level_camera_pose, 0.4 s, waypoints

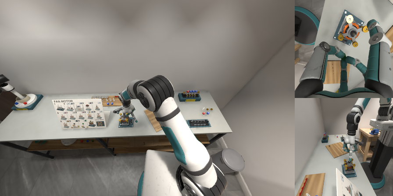R -163 787 483, -4 100 5, 42 -3 91, 10, tips 0 -13 131, 89 -29 145, 7 10 130, -8 11 132, -95 -31 143. Base. Camera 1808, 0 76 65, 100 0 0
R459697371496600505542497591010t500500500i500500500m500500500r500500500l500500500 B500500500

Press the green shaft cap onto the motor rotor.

R445698373496600505542498591000t500511492i500501500m495493494r506489491l495499497
